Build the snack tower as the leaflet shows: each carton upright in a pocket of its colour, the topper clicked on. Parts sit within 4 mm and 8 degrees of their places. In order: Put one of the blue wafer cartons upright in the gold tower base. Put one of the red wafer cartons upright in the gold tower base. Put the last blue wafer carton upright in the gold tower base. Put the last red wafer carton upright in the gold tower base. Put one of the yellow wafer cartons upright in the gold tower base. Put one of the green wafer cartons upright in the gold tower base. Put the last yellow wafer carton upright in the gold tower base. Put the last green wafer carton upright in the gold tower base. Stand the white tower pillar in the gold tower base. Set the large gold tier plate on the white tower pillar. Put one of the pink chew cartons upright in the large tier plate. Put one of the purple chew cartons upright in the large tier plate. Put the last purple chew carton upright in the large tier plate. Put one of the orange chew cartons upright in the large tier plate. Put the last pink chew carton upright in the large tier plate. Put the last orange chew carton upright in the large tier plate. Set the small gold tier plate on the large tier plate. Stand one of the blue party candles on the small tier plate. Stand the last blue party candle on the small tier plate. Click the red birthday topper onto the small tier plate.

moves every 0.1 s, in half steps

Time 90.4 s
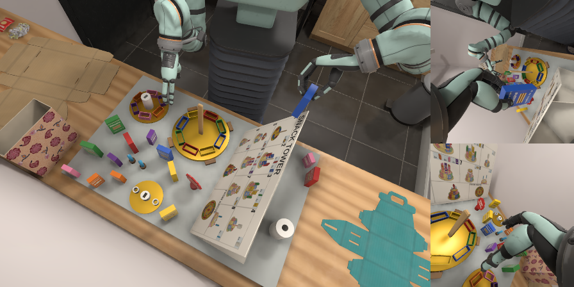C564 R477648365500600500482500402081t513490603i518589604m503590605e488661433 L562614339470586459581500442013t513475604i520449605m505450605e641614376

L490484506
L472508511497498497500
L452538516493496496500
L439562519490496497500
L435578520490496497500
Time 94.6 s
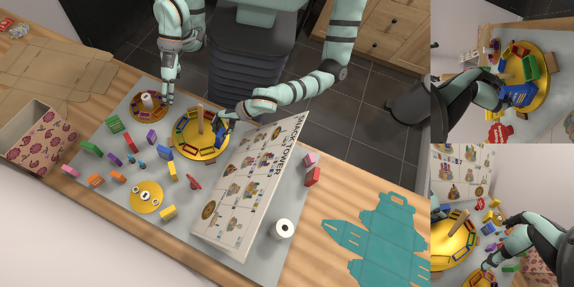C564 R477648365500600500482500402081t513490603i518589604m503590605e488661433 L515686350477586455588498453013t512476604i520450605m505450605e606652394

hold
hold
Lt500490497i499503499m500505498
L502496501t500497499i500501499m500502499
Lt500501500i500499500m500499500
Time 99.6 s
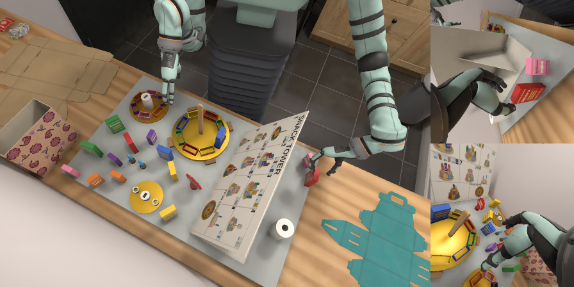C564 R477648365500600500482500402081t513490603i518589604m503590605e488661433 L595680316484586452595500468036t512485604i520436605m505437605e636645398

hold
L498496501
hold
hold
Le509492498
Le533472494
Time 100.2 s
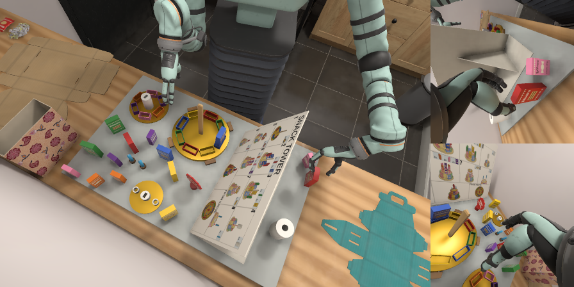C564 R477648365500600500482500402081t513490603i518589604m503590605e488661433 L595680316484586452595500468036t512485604i520436605m505437605e637644397

L498494501e549454488
Le550446484
Le544442483
Le536440480
Le528442478
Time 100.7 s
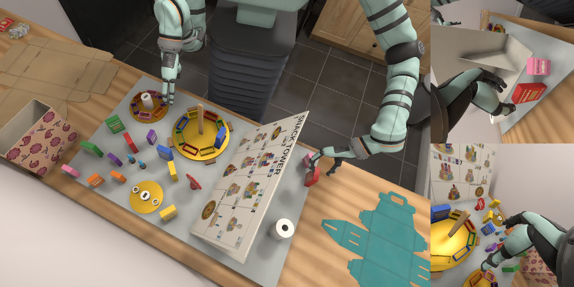C564 R477648365500600500482500402081t513490603i518589604m503590605e488661433 L595680316484586452595500468036t512485604i520436605m505437605e649630393

Le522448481
L501496502500500500500
hold
hold
L497508503t501495500i500504500m500505500
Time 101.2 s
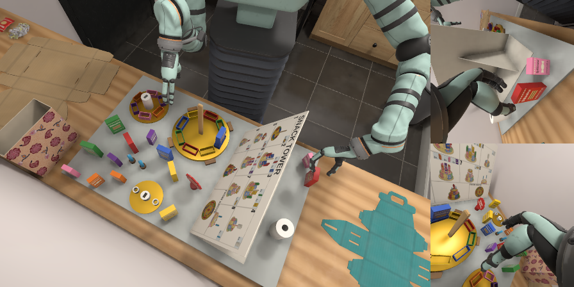C564 R477648365500600500482500402081t513490603i518589604m503590605e489661433 L595680316484586452595500468036t512485604i520436605m505437605e652623391

L497520503
L498530501t500495500i500504500m500505500
L498532501t500495500i500504500m500505500
L499528502t500496500m500505500
L499520502t500496500i500504501m500505500
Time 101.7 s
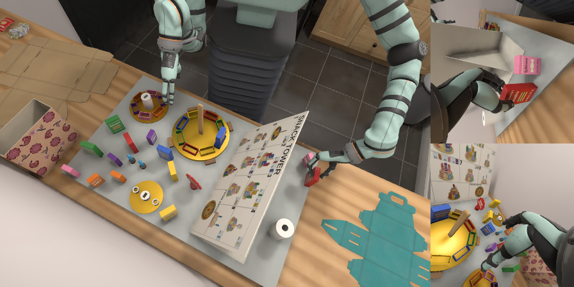C564 R477648365500600500482500402081t513490603i518589604m503590605e489661433 L595688315484586452595500468021t513478605i520443605m505445605e649628391

L497510503t500496500i500504501m500505500
Lt500496500i500505500m500505500
Li500507500m500501500
Lt500501500i500507500
L499496502502500501500t500498499i500501499m500502499
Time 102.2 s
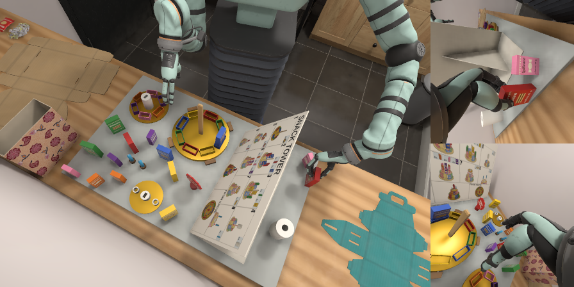C564 R477648365500600500482500402081t513490603i518589604m503590605e489661433 L595689316484586452595500468016t512477605i520449606m505448606e648629391

Lt501492498i499502498m500504498
Lt501486497i499503498m500506498
Lt501485496i499506498m500507497
hold
L499486504
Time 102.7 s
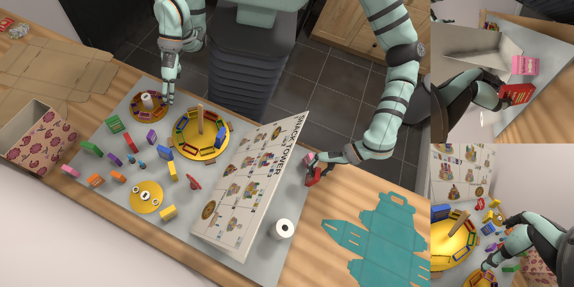C564 R477648365500600500482500402081t513490603i518589604m503590605e489661433 L595689316484587453595500468013t513474605i520448605m505449605e648629391

L499472504
L496448507498502499500e519468497
L494424515499506498500
L487410534501514498500
L481408551502520499500
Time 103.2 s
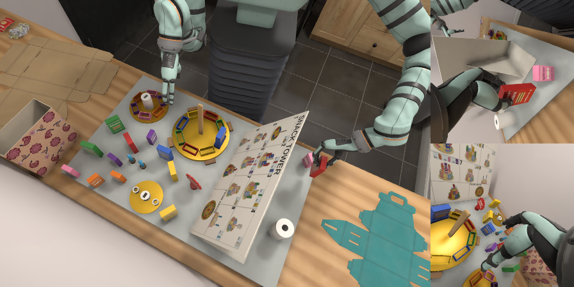C564 R477648365500600500482500402081t513490603i518589604m503590605e488661433 L593672321482587454592499462013t513474605i520448605m505449605e655619392

L476422568501526496500
L472444582502532494500
L468464591502536494500
L467480595501538496500
L467494595501538496500
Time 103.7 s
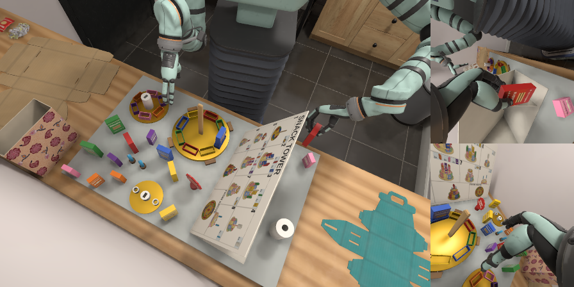C564 R477648365500600500482500402081t513490603i518589604m503590605e488661433 L585661344473588460576494436013t513474605i520448605m505449605e662610395

L466502592502538494500
L458508588500540494500e494502492
L449512584500542494500
L438512573498542493500
L428512562497542495500
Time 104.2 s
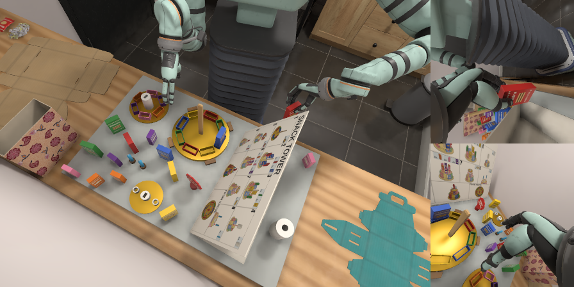C564 R477648365500600500482500402081t513490603i518589604m503590605e488661433 L574664364467589469550489414013t513474605i520448605m505449605e659612392

L421512550497542495500
L417512540497542495500
L412512535497542495500
L409512530495540497500
L407512523495540497500
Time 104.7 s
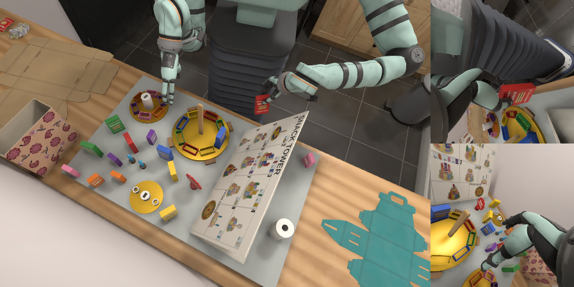C564 R477648365500600500482500402081t513490603i518589604m503590605e488661433 L548669375460590482508484402013t513474605i520448605m505449605e637621377

L406510521495540497500
L407510517492538498500
L406510513492538498500
L404510510494538498500
L407510509494536498500
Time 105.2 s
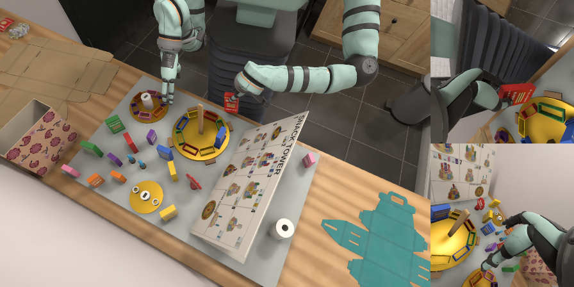C564 R477648365500600500482500402081t513490603i518589604m503590605e488661433 L522673378458591493471479406013t513474605i520448605m505449605e605624368

L416510507494530500500
L429512504494526500500
L454518502496518501500
L477522502498508501500
L493518502
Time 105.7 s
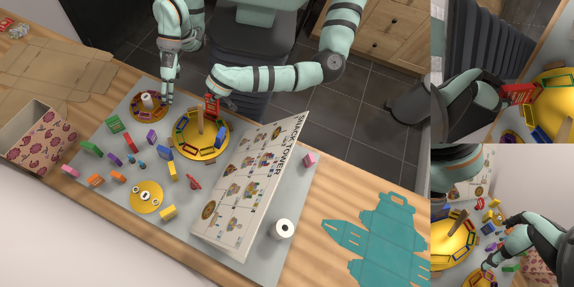C564 R477648366500600500482500402081t513490603i518589604m503590605e488661433 L507678379458591498455477414013t513474605i520448605m505449605e584624371

L502508501499500502500
hold
L502498501
hold
hold
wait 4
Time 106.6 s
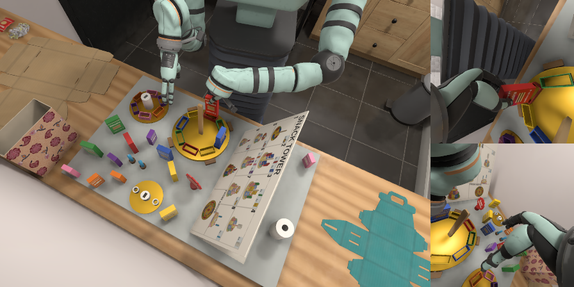C564 R477648365500600500482500402081t513490603i518589604m503590605e488661433 L507679379457590498455476414013t513474605i520448605m505449605e584625371

L504498501
hold
hold
hold
L500496500502504501500
L499494498504508501500
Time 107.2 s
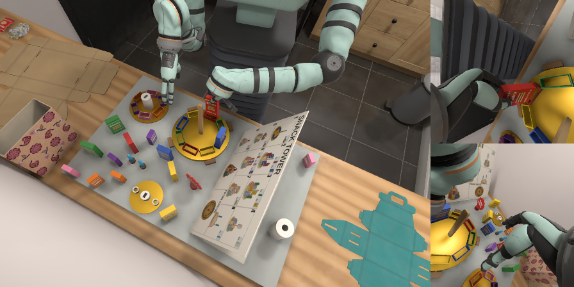C564 R477648365500600500482500402081t513490603i518589604m503590605e488661433 L507679379457590499454477414013t513474605i520448605m505449605e584625371

L499498498
L500506500
L502512509
L501514513502500501500
L501516498514500502500
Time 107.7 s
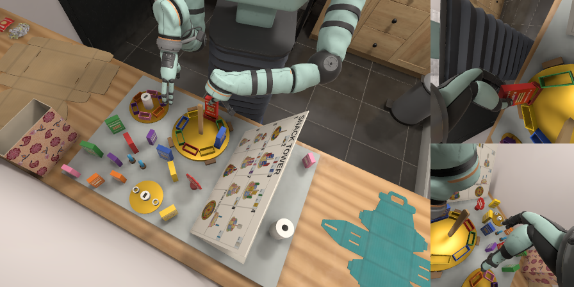C564 R477648365500600500482500402081t513490603i518589604m503590605e488661433 L507682380457590502452478415013t513474605i520449605m505449605e582626372

L501518480528500503500
L505518474532500504500
L506516479528500505500
L503510488515500504500
hold
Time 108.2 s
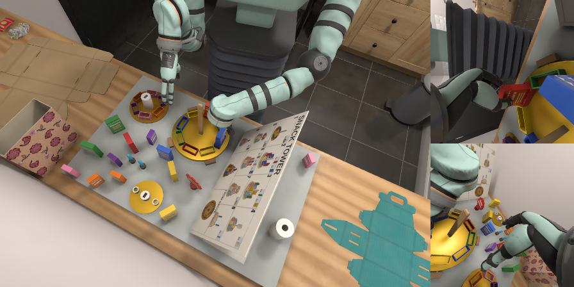C564 R477648365500600500482500402081t513490603i518589604m503590605e488661433 L507687375453585523452498412013t513474604i520448605m505449605e577628376

hold
L503498503
hold
hold
hold
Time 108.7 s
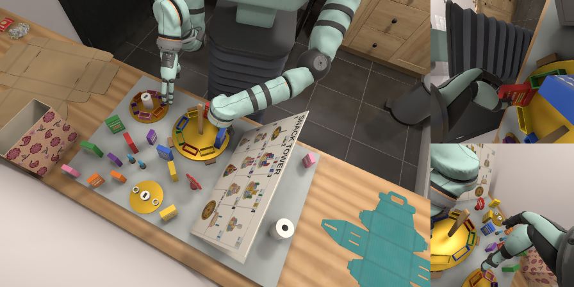C564 R477648365500600500482500402081t513490603i518589604m503590605e488661433 L507687375453586523452497412013t512474604i520449605m505449605e577628376

R505490497498498501500
R515470483489494501500e480496482
R529446466481486503500e457490468
R545424456474478506500e436478452
R562408454469470506500e418464441
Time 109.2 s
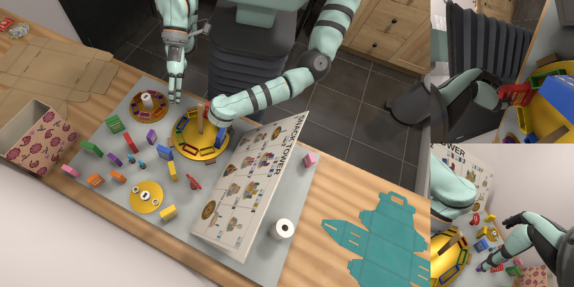C564 R484635357498599484495484401081t513490603i518589604m503590605e480658426 L507687375453586522452497412013t512474604i520449605m505449605e577629376

R577400460469464506500e400444431
R586402473473460509500e387422425
R584416489480460511500e381396425
R573436505491464512500e378372435
R550458515503472513500e383350451
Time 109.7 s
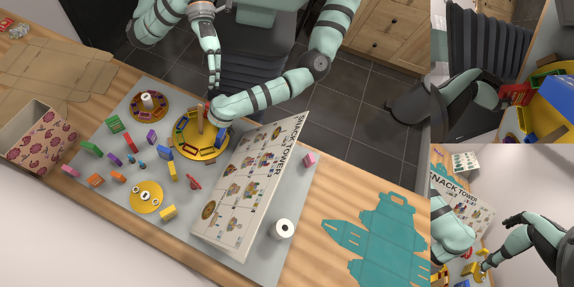C564 R505614352495594466530469410081t513490603i518589604m503590605e451634406 L507687375453586523453497412013t512474604i520449605m505449605e577629375

R517476523513484514500e394332472
R481486524520500511500e403328499
R452486525523516506500e419330524
R431482525525530500500e432342546
R423476527524538494500e446360562
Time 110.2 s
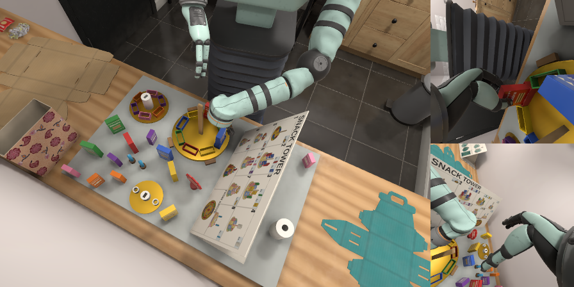C564 R493611358487598486520489403081t513490603i518589604m503590605e427589408 L507687375453586523453497412013t512474604i520449605m505449605e577629376

R423470527520542489500e460382572
R431468525514542485500e471408573
R444472525510538484500e478434567
R460476520506532485500e486454554
R474480514503522488500e492472537 Lt503487496i500505499m499508497
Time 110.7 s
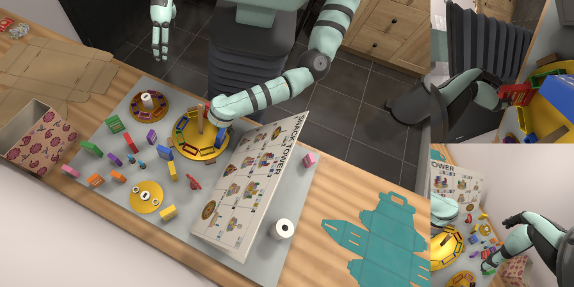C564 R478604365499600499485499401081t513490603i518589604m503590605e418565426 L507687375453586522452497412013t512474604i520449605m505449605e577629376

R490488508502512494500
R499494504
hold
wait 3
R504496501
R505494503
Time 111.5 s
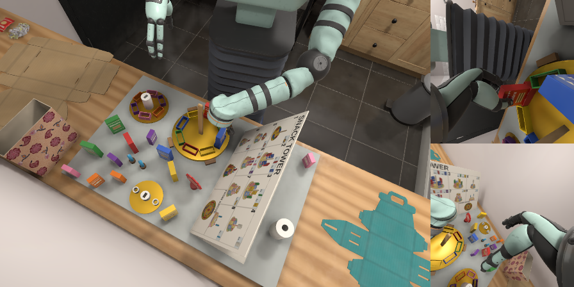C564 R477604365500600500481500402081t513490603i518589604m503590605e418564429 L507687375453586522452497412013t513474605i521449606m505450605e577629376

R507494504
hold
hold
hold
hold
Ri501500500
Rm501500500
Ri502500500m502500500
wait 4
Lt501487496m500507497
R502494501t500505501i500492501m500494500 Lt500494498i499503499m500504498
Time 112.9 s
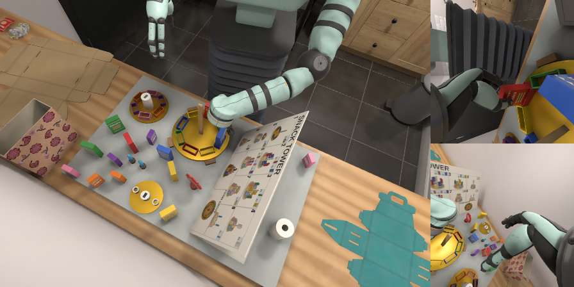C564 R477603366500600500482500402081t513490603i520589604m505590605e418564429 L507687375453586522452497412013t513474605i521449606m505450605e577629376

R501490496501500498500t500511501i500486501m500489500 L502496501t501500500i500501500m500501500
R499506487501502496500t500512501i500487500m500488500 Lt500501500i500499500m500499500
R494538476499506496500t500512500i500489500m500488500 L501496502t500501500i500498500m500498500
R490568466498506493500t500511500i500488500m500488500 L501496502t500501500i500497500m500497500
R489588462496506491500t500512500i500495500m500488500 L502494501t500502500i500497500m500497500
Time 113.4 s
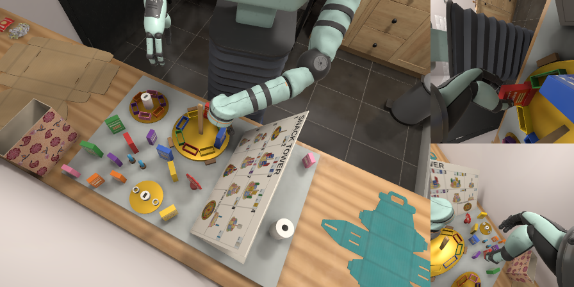C564 R475611360504600500479501402053t513506605i520570605m505573605e417569427 L507686375453586522453497412018t513477605i520446606m505447605e577628376

R488596460496508491500t500505500i500495500m500495500 L502490501t500507500i500491500m500491500
R488600460496508491500t500504500i500497500m500495500 L503486503t500508500i500491500m500490500
R490600460496508491500t500503500 L503468503
R490600460496508491500t500504500i500498500 L506440502500498500500
R488602458496508491500t501515497i499492499m500492498 L512416501501492498500t500501500
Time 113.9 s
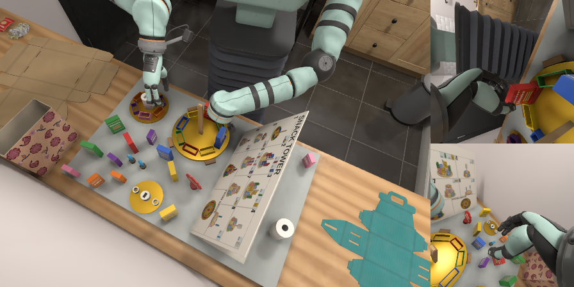C564 R472639348513599497472501404037t513514605i520564605m505564605e417586422 L507679375453586522453497412036t513485605i521437606m505437606e580626373

R488602458494508490500t500502500i500498500m500498500 L523404498501484496500
R488600460494510490500t500497500i500501500m500501500 L538406497499474496500
R488598460494510492500t499494501m500504501 L550418497500466494500
R489592462496508493500 L559432497500458492500
R492582467496506493500e522552485 L563444496500454492500
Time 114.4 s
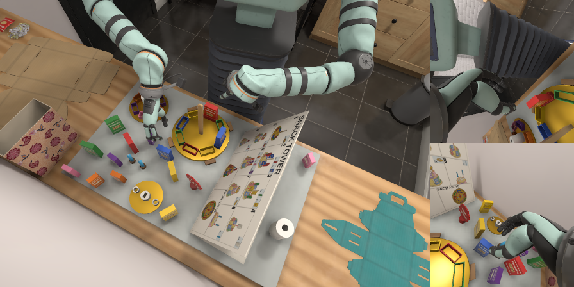C564 R469664338521598493465501406034t513516604i520563605m505563605e422605418 L516658374454588510474497403036t513485605i521437606m505436606e600617365

R493568478495504495500e520542489 L567454495501452490500
R497550489 L568462493503452490500
R499530496498502499500 L568468493503450490500
R500516500 L568472491503450488500
L567474489505450489500
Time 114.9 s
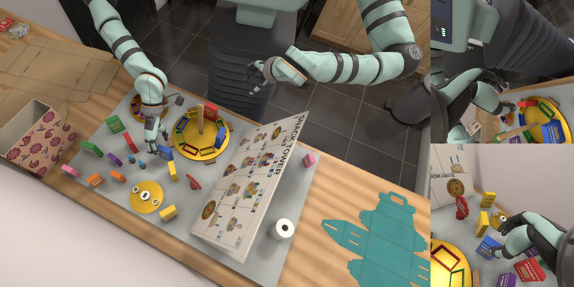C564 R467680333524597491462501407035t513515605i520563605m505564605e425612417 L536647371464593488525497403036t513485605i521437606m505436606e626611367

R502498501 L564474486506450491500
L562474483506448491500
L563474479506448491500
L562474477506450491500
L558474474508450492500
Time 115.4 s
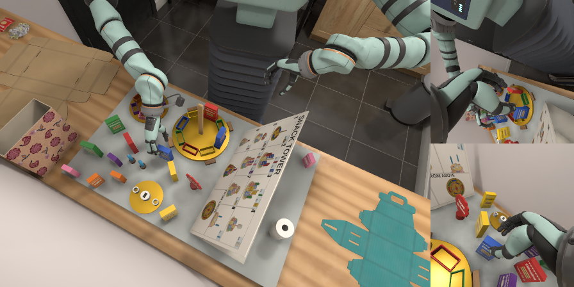C564 R467680333524597491462500407035t513515605i520563605m505564605e425613416 L554640365480596479568498427036t513485605i521437606m505436606e646601376

L555474471510448494500
L554474467510448494500e545454534
L553474464510450494500
L550474459509448496500
L549476455509448496500
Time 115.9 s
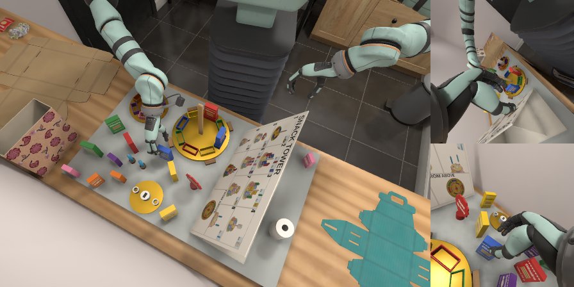C564 R467680333524597491462500407035t513515605i520563605m505564605e425613416 L570634355495598483595500468036t513485605i521437606m505436606e658590385

L548476451509450496500
L546480450509450498500
L546484450510448501500
L547490448510448501500
L547500448510448503500
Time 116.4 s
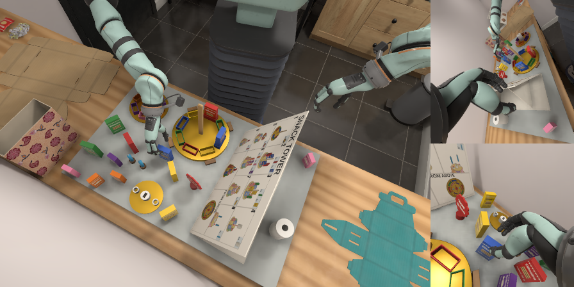C564 R467680333524597491462500407035t513515605i520563605m505564605e425613416 L583630341502600493599499517036t513485605i521437606m505436606e662583391

L546516450508450502500
L543534455508454502500
L536550464505462503500
L525562476503472503500
L514562487502484501500
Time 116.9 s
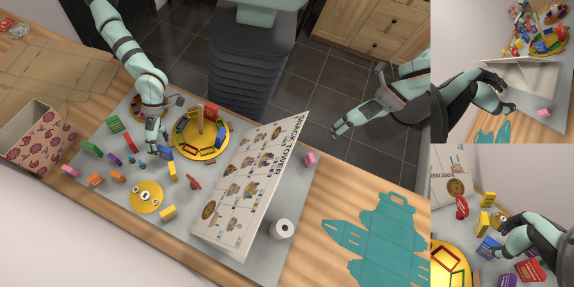C564 R467680333524597491462500407035t513515605i520563605m505564605e425613416 L593639330500600500586500552036t513485605i521437606m505436606e664586393

L505550495500492500500
L502532501
L499516502
hold
hold
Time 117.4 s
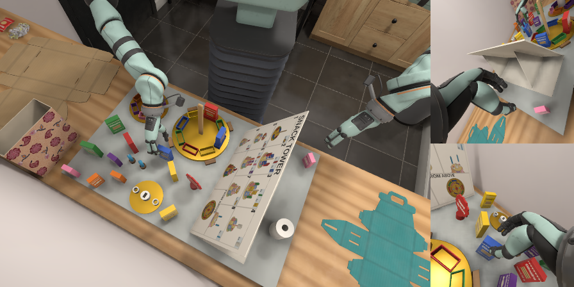C564 R467680333524597491462500407035t513515605i520563605m505564605e425613416 L594650328500600501583500556036t513485605i521437606m505436606e663590392

hold
hold
hold
R497498503 L497496503
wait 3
R498508499t500503500i500499500m500499500
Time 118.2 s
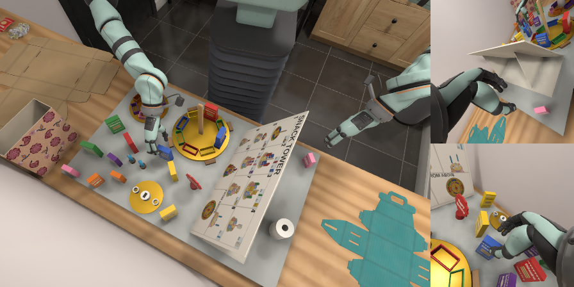C564 R467680333524597491462500407035t513515605i520563605m505564605e425613417 L594650329500600501583500556036t513485605i521437606m505436606e663590392

R498518499498500499500t501511498i500495499m500495498
R500526500t500503500i500499500m500498500
R499530502t501510498i500495499m500495499
R499526502t500496501i500500501m500500501
R499520502
